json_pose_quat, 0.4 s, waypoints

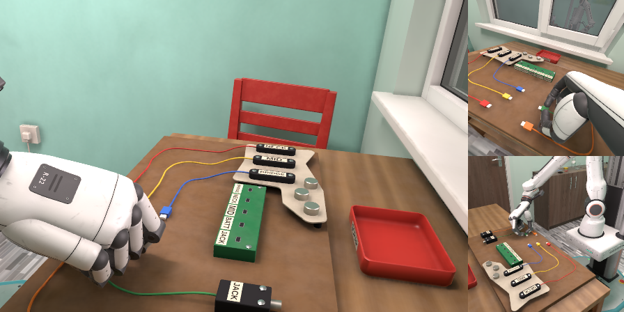R 476 -126 784, 1 42 -91, 100 8 5, 0, tips 24 51 154, 26 80 157, 9 62 91, -14 58 81, -31 58 73. Base. Camera 673 -515 1106, -12 91 -40, 99 15 6
{"arm": {"position": [0.476, -0.126, 0.784], "rotation": [0.143, -0.657, -0.722, -0.162], "gripper": 0.000, "thumb": [0.024, 0.051, 0.154], "index": [0.026, 0.080, 0.157], "middle": [0.009, 0.062, 0.091], "ring": [-0.014, 0.058, 0.081], "little": [-0.031, 0.058, 0.073]}, "base": [0.000, 0.000, 0.000]}

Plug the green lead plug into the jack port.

{"arm": {"position": [0.490, -0.125, 0.802], "rotation": [0.043, -0.577, -0.801, -0.154], "thumb": [0.025, 0.059, 0.150], "index": [0.027, 0.072, 0.152], "middle": [0.009, 0.064, 0.089], "ring": [-0.014, 0.061, 0.079], "little": [-0.030, 0.059, 0.072]}}
